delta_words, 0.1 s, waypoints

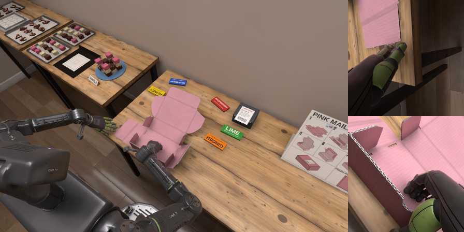R -201 1025 508, -6 100 -4, 23 5 97, 67, tips 15 2 124, 20 85 124, 3 83 123, -13 82 121, -28 84 109. L -550 1009 686, -44 83 32, -90 -42 -14, 30, tips 56 -104 74, 27 -143 96, 4 -154 101, -17 -145 97, -40 -123 85. Base. Camera 1842, -6 80 60, 100 8 0

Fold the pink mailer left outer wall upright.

R down 19 near 7 tipnear 4 open 1t500501500i501503501m501501502r500500500l500500500 L right 6 down 6 near 4 tipaway 0 close 1t500500500i500500500m500501501r500500500l500499500 B500500500
